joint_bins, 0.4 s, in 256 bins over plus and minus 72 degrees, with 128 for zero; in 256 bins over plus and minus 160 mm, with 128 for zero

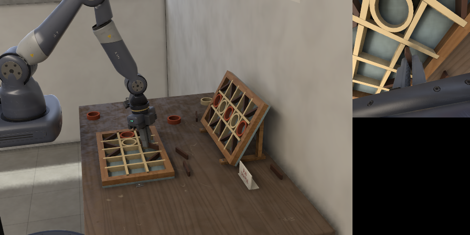R joints 10 54 101 -15 19 -131, 469 -92 44, 11 -10 -99, 71 70 0, 7. Torso joints 587. Base. Camera 283 -1470 755, 19 89 -41, 98 -22 -2

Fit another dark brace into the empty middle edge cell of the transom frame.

128 129 128 128 127 128 0 128 128 128 128
